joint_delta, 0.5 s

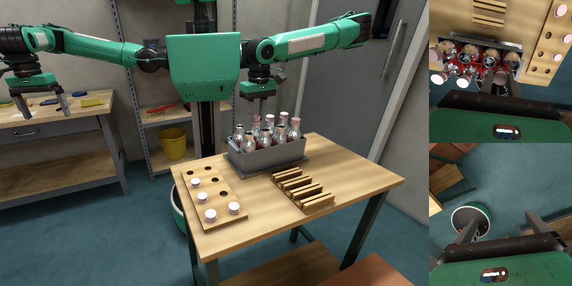R joints 5 105 -1 110 105 -89 19, 440 -536 257, 0 0 -100, 0 -100 0, 110. L joints 107 42 -102 121 -80 83 -88, 471 146 204, 0 0 -100, 25 -97 0, 30. Torso joints 585. Base. Camera 1114 -58 466, -88 8 -48, 11 99 -4

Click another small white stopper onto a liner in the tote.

R497500502499500501499500 L516643486540492531400491 B500500500
